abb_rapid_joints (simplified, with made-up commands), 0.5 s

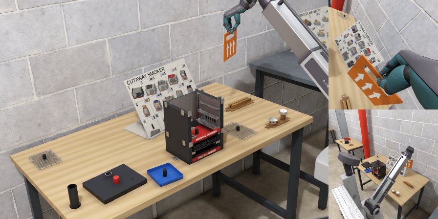R joints -3 129 268 23 -94 -28, 718 116 427, 6 4 -100, 77 63 7, 0, tips 16 40 121, 20 56 121, 4 52 123, -13 49 120, -28 50 106. Torso joints 448. Base. Camera -769 1554 959, 75 -51 -41, -59 -81 -6
MoveAbsJ [-2.7,129.0,268.2,22.6,-93.8,-27.8], v10, fine, tool0;
g_MoveTo 0.0;
Set_thumb [15.8,40.4,121.3];
Set_index [20.3,55.6,121.2];
Set_middle [4.3,51.7,123.2];
Set_ring [-12.6,48.9,119.6];
Set_little [-28.0,50.2,105.9];
Set_torso [447.9];
Set_base [0.0,0.0,0.0];

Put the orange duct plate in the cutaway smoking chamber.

Set_thumb [18.8,62.8,109.6];
Set_index [19.9,42.7,116.3];
Set_middle [4.8,43.2,119.0];
Set_ring [-12.6,48.5,119.5];
Set_base [-37.1,92.1,-3.1];
